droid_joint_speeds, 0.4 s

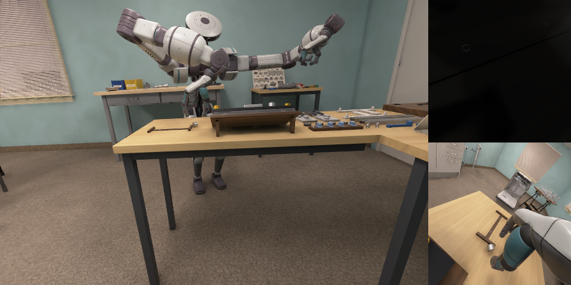R joints 150 32 -124 104 -84 104 -13, 706 -218 827, -1 -4 -100, -21 -98 5, 36, tips 22 20 153, 22 98 155, 8 55 93. L joints 129 86 -71 93 131 -114 -86, 521 570 1018, -1 0 -100, 33 94 0, 4, tips 25 -41 134, 26 -75 135, 9 -54 93. Torso joints 264. Base. Camera 1579 -406 969, -91 28 -31, 31 95 -5

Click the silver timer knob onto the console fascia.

[0.04, 0.03, -0.04, 0.11, -0.14, -0.08, -0.18, 0.86, 0.000, 0.025, 0.000, 0.000, -0.019, 0.000, 0.000, 0.000, 0.000, 0.00, 0.00, 0.00, 0.00, 0.00, 0.00, 0.00, 0.97, 0.000, 0.000, 0.000, 0.000, 0.000, 0.000, 0.000, 0.000, 0.000, 0.002, 0.000, 0.000, 0.000]
